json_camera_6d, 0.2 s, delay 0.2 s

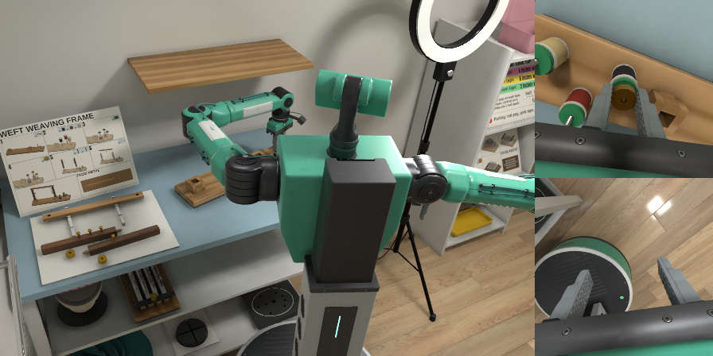R 521 134 1832, -5 81 58, 99 10 -4, 76. L 44 -129 1997, -5 81 58, -62 43 -65, 27. Base. Camera 1151, 5 -81 -58
{"right": {"position": [0.521, 0.134, 1.832], "rotation": [0.093, -0.577, 0.812, 0.994, 0.097, -0.045], "gripper": 0.076}, "left": {"position": [0.044, -0.129, 1.997], "rotation": [0.779, 0.394, -0.487, -0.625, 0.429, -0.652], "gripper": 0.027}, "base": [0.000, 0.000, 0.000]}

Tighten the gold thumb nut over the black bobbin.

{"right": {"position": [0.521, 0.134, 1.832], "rotation": [0.093, -0.577, 0.812, 0.994, 0.096, -0.045], "gripper": 0.076}, "left": {"position": [0.044, -0.130, 1.997], "rotation": [0.026, 0.584, -0.812, -0.999, -0.022, -0.048], "gripper": 0.000}, "base": [0.000, 0.000, 0.000]}
